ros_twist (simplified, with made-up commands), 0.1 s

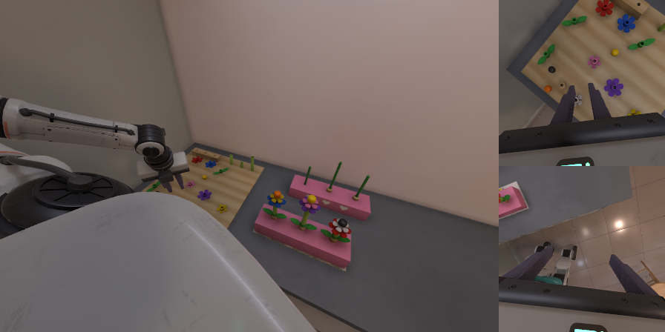R 366 -246 339, 0 0 -100, 0 -100 0, 128. L 192 573 92, 11 33 -94, 96 -29 1, 30. Base. Head 51 40. Camera 124 66 552, 48 60 -64, 78 -63 0

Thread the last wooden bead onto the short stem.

right_twist: {linear: {x: 0.000, y: 0.000, z: 0.000}, angular: {x: 0.00, y: 0.00, z: 0.00}}
right_gripper: {position: 0.128}
left_twist: {linear: {x: -0.120, y: 0.094, z: -0.050}, angular: {x: -0.01, y: 0.04, z: 0.09}}
left_gripper: {position: 0.030}
cmd_vel: {linear: {x: 0.000, y: 0.000}, angular: {z: 0.00}}
head: {pan: 0.00, tilt: 0.00}
